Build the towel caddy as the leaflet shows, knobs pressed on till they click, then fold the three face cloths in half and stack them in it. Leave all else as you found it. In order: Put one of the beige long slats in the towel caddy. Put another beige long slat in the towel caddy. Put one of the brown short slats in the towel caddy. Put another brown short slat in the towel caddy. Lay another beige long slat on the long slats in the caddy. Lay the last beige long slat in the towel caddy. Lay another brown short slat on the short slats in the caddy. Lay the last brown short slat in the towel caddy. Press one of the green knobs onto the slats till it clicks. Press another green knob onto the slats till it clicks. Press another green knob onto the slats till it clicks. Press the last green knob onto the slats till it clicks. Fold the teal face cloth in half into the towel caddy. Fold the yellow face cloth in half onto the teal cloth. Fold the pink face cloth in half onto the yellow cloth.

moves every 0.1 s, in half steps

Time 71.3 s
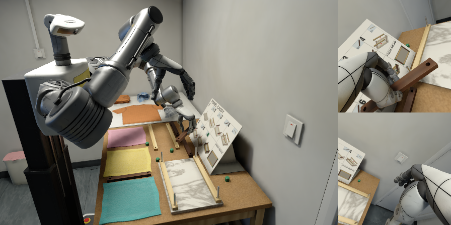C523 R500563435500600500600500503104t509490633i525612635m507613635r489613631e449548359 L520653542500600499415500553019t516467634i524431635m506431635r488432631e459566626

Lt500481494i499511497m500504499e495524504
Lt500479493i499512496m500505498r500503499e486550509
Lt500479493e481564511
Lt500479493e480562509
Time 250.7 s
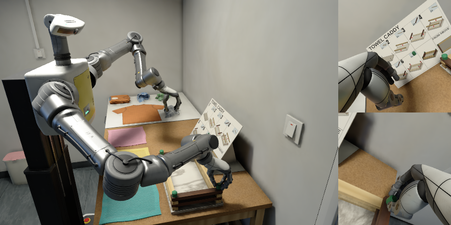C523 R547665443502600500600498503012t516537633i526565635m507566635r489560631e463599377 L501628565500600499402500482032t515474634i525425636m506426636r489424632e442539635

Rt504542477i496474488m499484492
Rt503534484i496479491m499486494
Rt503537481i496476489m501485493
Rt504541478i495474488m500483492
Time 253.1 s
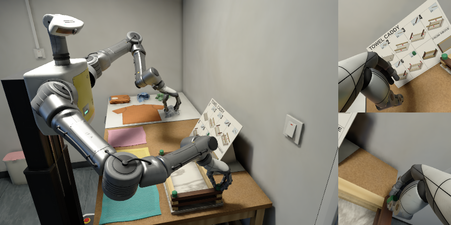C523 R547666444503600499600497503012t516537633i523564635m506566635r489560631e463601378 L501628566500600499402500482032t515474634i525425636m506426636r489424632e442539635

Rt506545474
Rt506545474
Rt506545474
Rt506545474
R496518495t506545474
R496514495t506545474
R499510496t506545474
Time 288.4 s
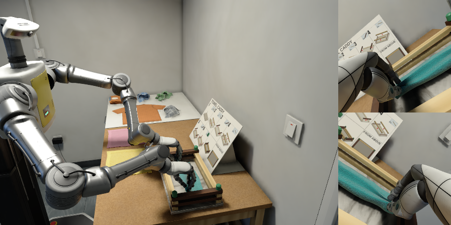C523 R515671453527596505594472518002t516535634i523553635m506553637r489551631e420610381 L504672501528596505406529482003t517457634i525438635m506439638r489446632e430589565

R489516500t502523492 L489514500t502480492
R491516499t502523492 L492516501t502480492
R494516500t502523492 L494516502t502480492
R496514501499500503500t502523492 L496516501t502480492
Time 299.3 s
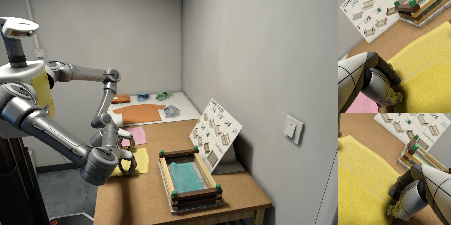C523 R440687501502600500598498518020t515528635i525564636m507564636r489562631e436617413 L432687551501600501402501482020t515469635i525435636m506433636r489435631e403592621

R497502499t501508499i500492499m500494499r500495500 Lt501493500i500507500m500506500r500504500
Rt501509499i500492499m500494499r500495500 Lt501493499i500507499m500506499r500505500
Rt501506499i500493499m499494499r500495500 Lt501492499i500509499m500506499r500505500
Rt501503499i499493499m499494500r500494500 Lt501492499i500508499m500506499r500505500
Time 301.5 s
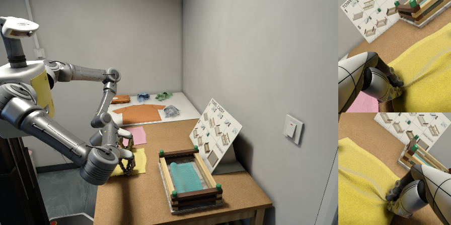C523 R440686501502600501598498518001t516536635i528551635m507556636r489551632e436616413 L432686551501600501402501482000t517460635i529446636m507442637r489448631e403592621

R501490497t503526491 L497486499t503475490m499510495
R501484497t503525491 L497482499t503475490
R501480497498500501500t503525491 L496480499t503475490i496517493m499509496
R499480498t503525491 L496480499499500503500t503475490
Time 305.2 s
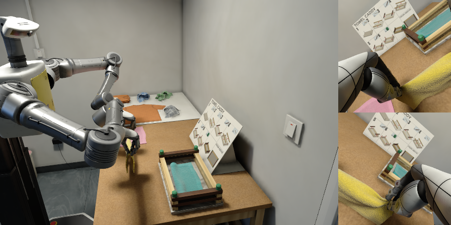C523 R450654495500600500598500519000t516537635i528551635m507555636r489551632e443594406 L440654544500600500402500482000t517461635i518445636m507445636r489448631e409568620

R527474461t503525491 L527474461t503474490e530482466
R527482457t503525491 L525482457t503474490e532490463
R526488453t503525491 L526486453t503474490e533490455
R526494448t503525491 L526494448t503474490
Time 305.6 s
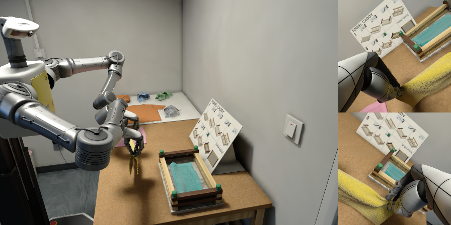C523 R456651486500600500598500519000t516537635i528551635m507555636r489551632e440589396 L445651535500600500402500482000t517461635i518445636m507445636r489448631e415565612

R526496446t503525491 L528494446t503474490
R528496446t503525491 L526496446t503474490
R528496446t503525491 L526496448t503474490
R528496446t503525491 L526498448t503474490e530498447
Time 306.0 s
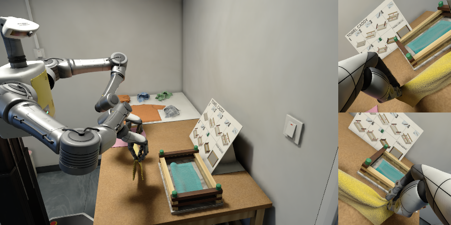C523 R462650474500600500598500519000t516537635i528551635m507555636r489551632e434583385 L451650523500600500402500482000t517461635i518445636m507445636r489448631e422566602

R526496446t503525491 L526496448t503474490
R526496446t503525491 L526496446t503474490
R526496446t503525491 L526496448t503474490
R526496448t503525491 L526496448t503474490
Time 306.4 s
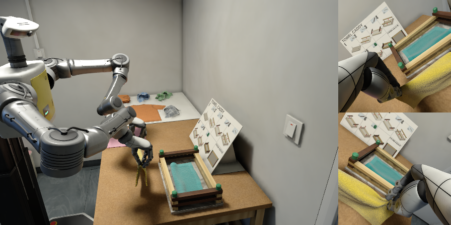C523 R468650463500600500598500519000t516537635i528551635m507555636r489551632e428578375 L457650512500600500402500482000t517461635i518445636m507445636r489448631e427566591

R525496451t503525491 L525496451t503474490e517500452
R525498455t503525491 L525496455t503474490
R523496458t503525491 L524496460t503474490
R523496462t503525491 L522498465t503474490
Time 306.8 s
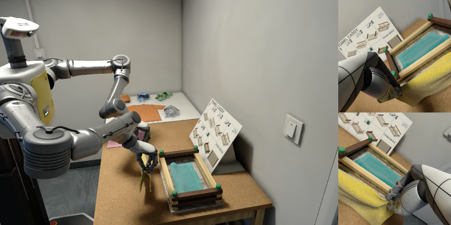C523 R473650453500600500598500519000t516537635i528551635m507555636r489551632e422574369 L463650502500600500402500482000t517461635i518445636m507445636r489448631e430566581

R521496469t503525491 L519498470t503474490
R520498474t503525491 L519496474t503474490
R518498479t503525491 L518496479t503474490
R517498481t503525491 L515498482t503474490
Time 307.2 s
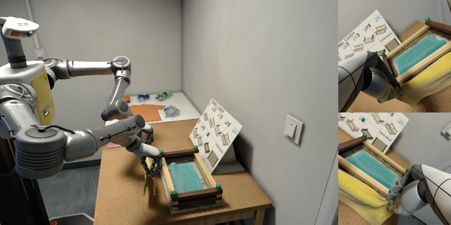C523 R478650448500600500598500519000t516537635i528551635m507555636r489551632e419571367 L467650497500600500402500482000t517461635i518445636m507445636r489448631e431567576

R512498485t503525491 L512498485t503474490
R509498488t503525491 L509498488t503474490e503498484
R506496494t503525491 L506498494t503474490
R501496497t503525491 Lt503474490
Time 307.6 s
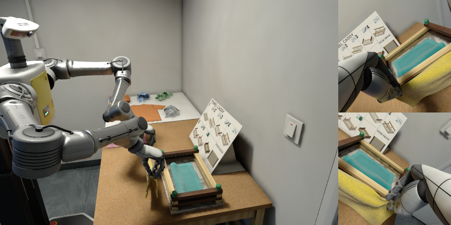C523 R480650445500600500598500519000t516537635i528551635m507555636r489551632e418571366 L469650494500600500402500482000t517461635i518445636m507445636r489448631e432567573

Rt503525491 Lt503474490
Rt503525491 Lt503474490
Rt503525491 Lt503474490
Rt503525491 Lt503474490
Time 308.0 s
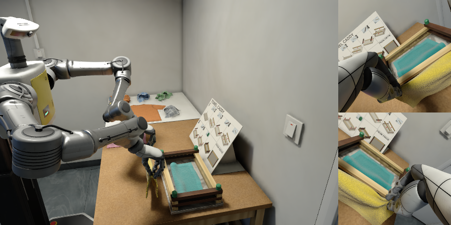C523 R480650445500600500598500519000t516537635i528551635m507555636r489551632e418570366 L469650494500600500402500482000t517461635i518445636m507445636r489448631e432567573

Rt503525491 Lt503474490
R497498503t503525491 L497496503t503474490
Rt503525491 Lt503474490
Rt503525491 Lt503474490
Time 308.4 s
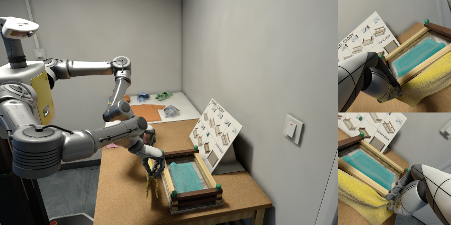C523 R480650446500600500598500519000t516537635i528551635m507555636r489551632e418571366 L469649495500600500402500482000t517461635i518445636m507445636r489448631e432567573

Rt503525491 Lt503474490
Rt503525491 Lt503474490
Rt503525491 Lt503474490
Rt503525491 Lt503474490
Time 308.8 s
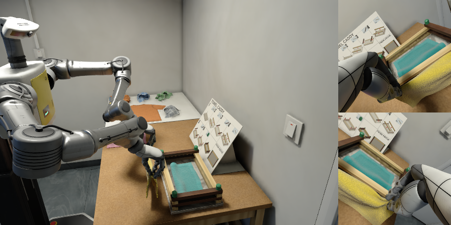C523 R480650446500600500598500519000t516537635i528551635m507555636r489551632e418571366 L469649495500600500402500482000t517461635i518445636m507445636r489448631e432567573

Rt503525491 Lt503474490
Rt503525491 Lt503474490
R501498502t503525491 L501500504t503474490
R506502504t503525491 L506502504t503474490
R512504504t503525491 L513506506t503474490
R517508505t503525491 L517508507t503474490
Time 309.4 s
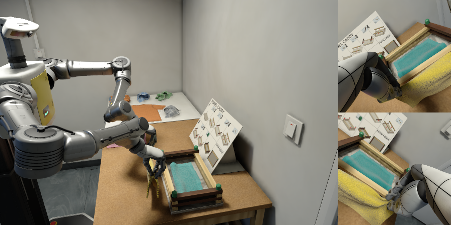C523 R481650446500600500598500519000t516537635i528551635m507555636r489551632e419571367 L471650495500600500402500482000t517461635i518445636m507445636r489448631e432567573

R519508506t503525491 L522510507t503474490
R521510505t503525491 L525510506t503474490
R525510506t503525491 L529512509t503474490
R528514507t503525491 L530514508t503474490e501508491
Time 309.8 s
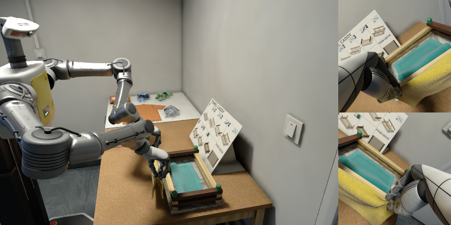C523 R486653447500600500598500519000t516537635i528551635m507555636r489551632e422574369 L476652496500600500402500482000t517461635i518445636m507445636r489448631e432569573

R530514508t503525491 L533514510t503474490
R530514508t503525491 L533514510t503474490
R530514506498502501500t503525491 L530514508t503474490
R528512507t503525491 L530512508498500501500t503474490
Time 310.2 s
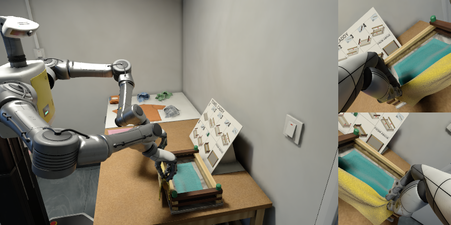C523 R493656448499600500598501518000t516537635i528551635m507555636r489551632e425576373 L484656497500600500402500482000t517461635i518445636m507445636r489448631e432571572

R526510508498500501500t503525491 L530510508t503474490
R526510508499498503500t503525491 L530510508499500503500t503474490
R527510505t503525491 L528510507t503474490
R528512507501500502500t503525491 L528510507499500503500t503474490
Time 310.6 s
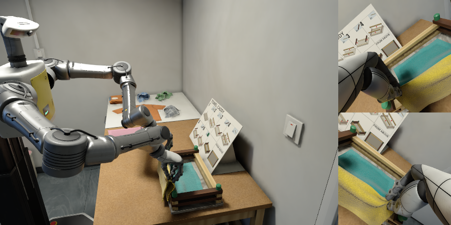C523 R498659449497600499598503519000t516537635i528551635m507555636r489551632e429579377 L490659499498600500402498482000t517461635i518445636m507445636r489448631e432574570

R528510507499500503500t503525491 L528510507t503474490e503510484
R526510508t503525491 L530510508499500503500t503474490e502506482
R526508508499500503500t503525491 L530510508t503474490
R525508506t503525491 L530506508501498502500t503474490
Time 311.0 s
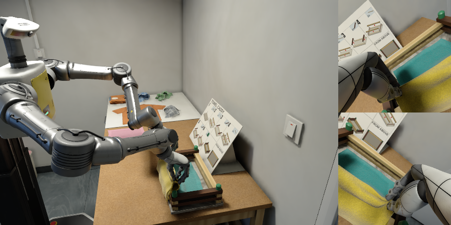C523 R505662451495600499598505519000t516537635i528551635m507555636r489551632e432581381 L497662500495600499402495482000t517461635i518445636m507445636r489448631e432575568

R525508506t503525491 L526508508t503474490
R525506506500500500500t503525491 L526506508498500501500t503474490
R524506507t503525491 L526506508t503474490
R524506507499502503500t503525491 L526506508500500500500t503474490
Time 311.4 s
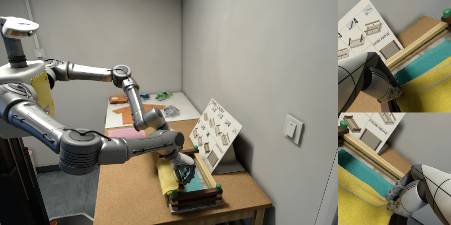C523 R511664452494600499598506519000t516537635i528551635m507555636r489551632e434583385 L503664501494600499402494481000t517461635i518445636m507445636r489448631e432577565

R524506507t503525491 L524506508501500502500t503474490
R525504506t503525491 L524506508t503474490
R524506507500500500500t503525491 L526504508t503474490
R524504507t503525491 L525504506500500500500t503474490
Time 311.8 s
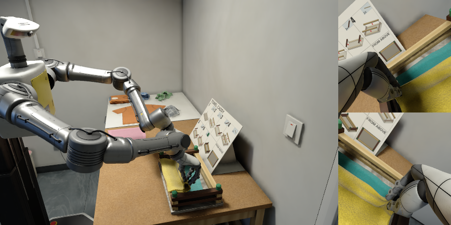C523 R517666453492600498598508518000t516537635i528551635m507555636r489551632e437585390 L509665502492600499402492482000t517461635i518445636m507445636r489448631e432580562

R524504507500500500500t503525491 L526504508t503474490e498510471
R524504507t503525491 L526506508498500501500t503474490
R523504505498500501500t503525491 L524504507t503474490
R521502505t503525491 L522502507t503474490
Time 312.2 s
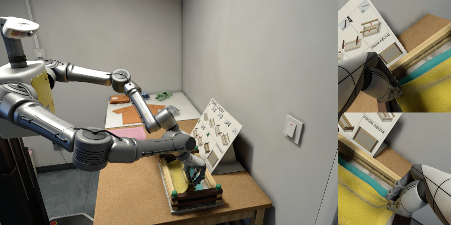C523 R521667454492600498598509518000t516537635i528551635m507555636r489551632e440587394 L515667503491600498402491482000t517461635i518445636m507445636r489448631e432582557

R521500505t503525491 L522502507500500500500t503474490
R519502506t503525491 L522502507t503474490
R521502505t503525491m499490496 L521502505t503474490
R521502505t503525491 L519502506t503474490
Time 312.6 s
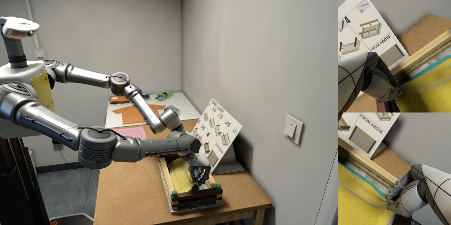C523 R526668454491600498598509518000t516537635i528551635m507555636r489551632e442588399 L520668504491600498402491482000t517461635i518445636m507445636r489448631e431585551

R519502506t503525491 L519502506t503474490
R517502505t503526491 L518502509t503474490
R510506503t503526491 L510504505t503474490
R503508501t503526491 L501508504t503474490
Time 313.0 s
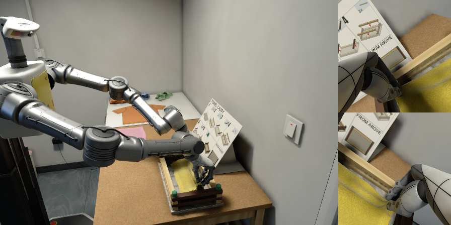C523 R531669455491600498598509518000t516537635i528551635m508554637r489551632e443590403 L525669505491600498402491482000t517461635i518445636m507445636r489448631e429588545

R496510501t503526491m498490495 L495510504501500497500t503474490
R492510501501498497500t503526491 L490510501t503474490
R490512501t503526490 L486510503501500497500t503474490
R489510500t503526490 L484512502t503474490
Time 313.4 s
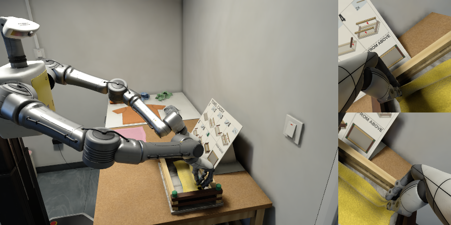C523 R530672455492600498598508519000t516537635i528551635m507555637r489551632e443592402 L525672505492600499402492482000t517461635i518445636m507445636r489448631e429591544

R490508501499500498500t503526490 L486510503t503474490
R492508501t503526490 L488508502499500498500t503474490
R494506500t503526490 L490504501t503474490
Rt503526490 Lt503474490
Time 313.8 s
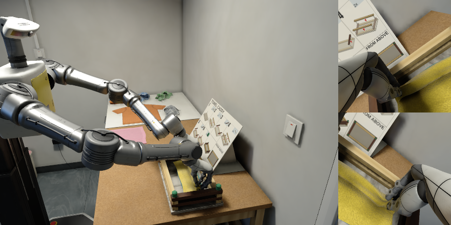C523 R529674455493600498598507518000t516537635i528551635m507555637r489551632e442592402 L524675505493600499402493482000t517461635i518445636m507445636r489448631e429592545

Rt503526490 Lt503474490
Rt503526490 Lt503474490
Rt503526490 Lt503474490
Rt503526490 Lt503474490
R496496501t503526490 L492496503t503474490
Rt503526490 L491494505t503474490
Rt503526490 L491494505t503474490
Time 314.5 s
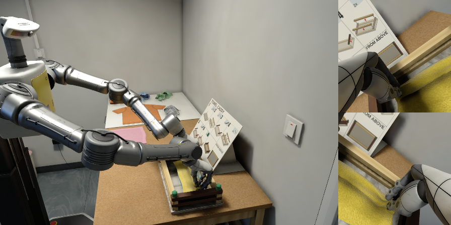C523 R529674455493600498598507518000t516537635i528551635m507555637r489551632e442592402 L523675505493600499402493482000t517461635i518445636m507445636r489448631e429592546

Rt503526490 Lt503474490
Rt503526490 L492496503t503474490
Rt503526490 Lt503474490
Rt503526490 Lt503474490
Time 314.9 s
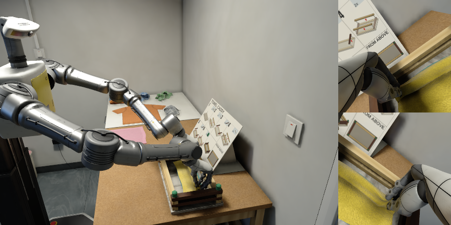C523 R529674455493600498598507518000t516537635i528551635m507555637r489551632e442592402 L523674505493600499402493482000t517461635i518445636m507445636r489448631e429591547

R494494500t503526490 L492494503t503474490
R491490499501500497500t503526490 L488488502501500497500t503474490
R487484498501500496500t503526490 L485482501t503474490e504484511
R485480499501500496500t503526490 L481480500501500496500t503474490e507480519
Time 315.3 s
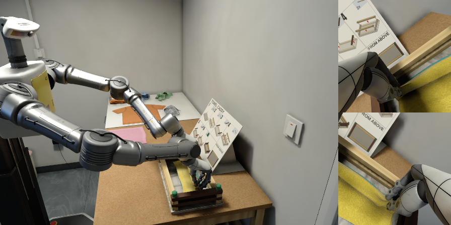C523 R528673455495600499598505518000t516537635i528551635m507555637r489551632e441591400 L522672505494600499402494482000t517461635i518445636m507445636r489448631e430589550

R483476500501500496500t503526490 L478478499501500496500t503474490e507480519
R482474498501500496500t503526490 L478476499501500496500t503474490
R482474498501500496500t503526490 L478474499501500496500t503474490
R480476498502500495500t503526490 L478476499501500496500t503474490
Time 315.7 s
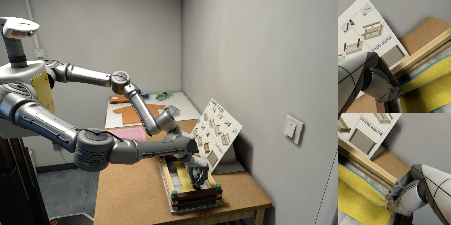C523 R525668454498600499598502518000t516537635i528551635m507555637r489551632e440588395 L518668504498600500402498482000t517461635i518445636m507445636r489448631e431583556

R480476498502500495500t503526490 L477478500501500496500t503474490
R480476497501500496500t503526490 L476478498501500496500t503474490
R478478497501500496500t503526490 L474478499t503474490
R478478497501500496500t503526490 L474478499501500497500t503474490
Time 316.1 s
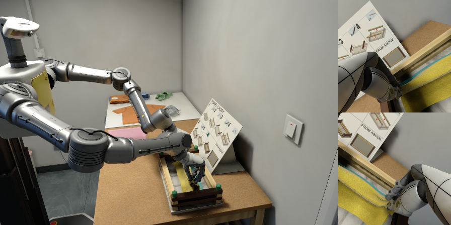C523 R522664454502600501598498518000t516537635i528551635m507555637r489551632e437585390 L514664503501600500402501482000t517461635i518445636m507445636r489448631e432580561

R475480496t503526490 L474480499501500496500t503474490
R476480498501500497500t503526490 L474482499501500496500t503474490
R476480498501500496500t503526490 L473482497t503474490e501486508
R478480497501500496500t503526490 L474482499501500497500t503474490e503484503
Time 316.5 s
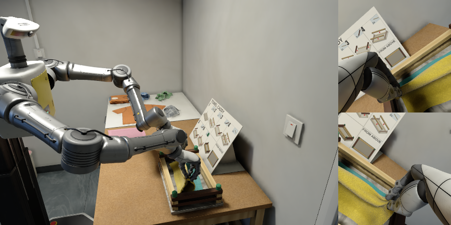C523 R518661453504600501598496518000t516537635i528551635m507555637r489551632e435583386 L509661502504600501402504482000t517461635i518445636m507445636r489448631e432577565

R478478497501500496500t503525490 L476480498501500496500t503474490
R478478497501500496500t503525490 L475480496501500496500t503474490
R480476497t503525490 L476480498501500496500t503474490
R480476498501500497500t503525490 L478478499t503474490
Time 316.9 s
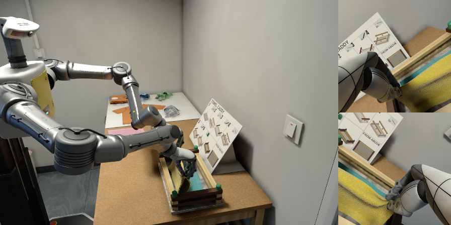C523 R514657452507600502598493518000t516537635i528551635m507555637r489551632e433581382 L505657501507600501402508482000t517461635i518445636m507445636r489448631e432574567

R485474499501500496500t503525490 L481476500501500497500t503474490
R487474500t503525491 L483474500501500497500t503474490
R492470501499500496500t503525491 L485472499501500497500t503474490
R496470501t503525491 L492470501501500497500t503474490
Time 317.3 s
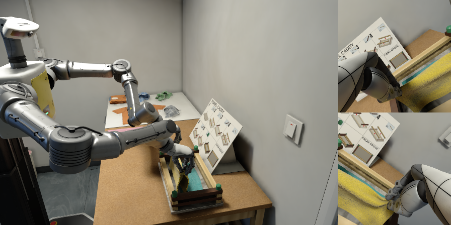C523 R512651452510599502598490518000t516537635i528551635m507555637r489551632e431578379 L502651501510600502402510482000t517461635i518445636m507445636r489448631e432570569

R499468503501500497500t503525491 L496470501501500496500t503474490e501478497
R503468503501498497500t503525491 L501468502t503474490e501478497
R505468502501498496500t503525490 L503466503501500497500t503474490
R505468502t503525490 L506466504501500497500t503474490
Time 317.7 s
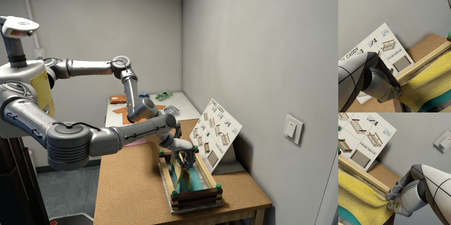C523 R513645452512599502597487518000t516537635i528551635m507555637r489551632e431575378 L503645501512599503402512482000t517461635i518444636m507445636r489448631e432566570

R505472502t503525491 L506470504t503474490
R505474502501500497500t503525491 L506472504499500498500t503474490
R503480501t503525491 L503478503t503475490
R501482502t503525491 L501482502501500497500t503475490
